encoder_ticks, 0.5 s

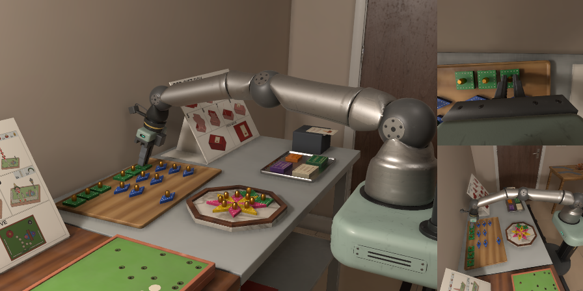R joints 20 82 44 31 -43 57 -5, 833 -119 31, 32 3 -95, 10 -100 0, 12. Torso joints 508. Camera -93 1085 526, 46 -84 -28, -88 -48 1
2281,2978,2549,2405,1554,2693,1991,12,508

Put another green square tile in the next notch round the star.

2300,2936,2545,2467,1556,2686,2014,0,508
